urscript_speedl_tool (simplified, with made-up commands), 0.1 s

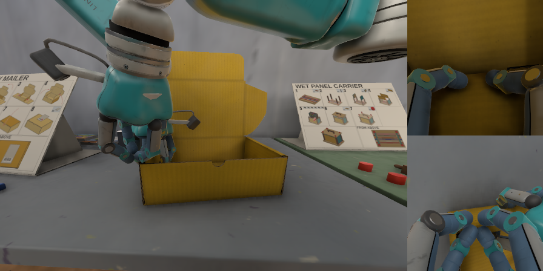R -105 72 206, -28 89 36, 62 -11 78, 9, tips 0 -12 123, 13 0 123, 0 10 122, -5 0 119. L -113 134 286, -4 100 0, 70 3 -71, 17, tips 0 23 119, 19 0 119, 0 -8 114, -3 0 118. Base. Head 0 12. Camera 161, 0 21 98, 100 0 0

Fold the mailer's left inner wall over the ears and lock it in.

right: speedl(in_tool([0.033, -0.001, -0.053, -0.03, -0.02, -0.03]), a=5)
right: rq_move(221)
right: set_thumb([0.000, 0.000, 0.000])
right: set_index([0.000, 0.000, 0.000])
right: set_middle([0.000, 0.000, 0.000])
right: set_ring([-0.020, 0.000, 0.003])
left: speedl(in_tool([0.000, 0.000, 0.000, 0.00, 0.00, 0.00]), a=5)
left: rq_move(250)
left: set_thumb([0.000, 0.000, 0.000])
left: set_index([0.000, 0.000, 0.000])
left: set_middle([0.000, 0.000, 0.000])
left: set_ring([0.000, 0.000, 0.000])
set_base([0.000, 0.000, 0.00])
set_head([0.00, 0.00])
